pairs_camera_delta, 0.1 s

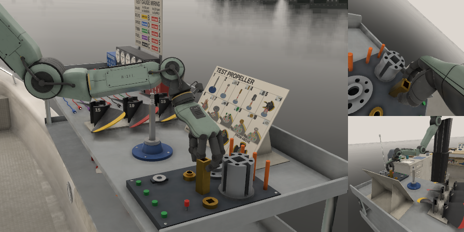R 83 124 1060, -2 94 33, 63 27 -73, 46, tips 20 23 149, 30 88 150, 8 89 150, -13 48 80. Base. Camera 1466, 1 -94 -33

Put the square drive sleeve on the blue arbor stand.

position x=+0 y=+3 z=+0 rotation rx=+0.0 ry=+0.0 rz=-0.1 grip=-1 thumb thumb_x=+0 thumb_y=+0 thumb_z=+0 index index_x=+0 index_y=+1 index_z=+0 middle middle_x=+0 middle_y=+0 middle_z=-1 ring ring_x=+0 ring_y=+0 ring_z=+0 | base forward=+0 left=+0 turn_left=+0.0
